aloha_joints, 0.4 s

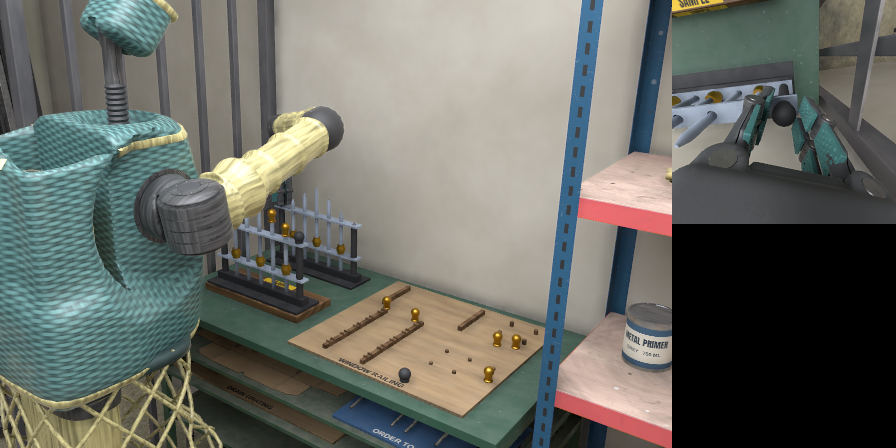R joints 100 -12 70 56 -69 -77 -96, 799 333 218, 0 1 -100, 33 94 0, 35. Torso joints 775. Base. Camera -709 -1331 915, 69 65 -33, 69 -73 0
[1.750, -0.212, 1.219, 0.985, -1.196, -1.349, -1.681, 0.31, 0.775, 0.000, 0.000, 0.000]

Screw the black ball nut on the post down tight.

[1.720, -0.203, 1.276, 0.987, -1.266, -1.386, -2.508, 0.31, 0.775, 0.000, 0.000, 0.000]
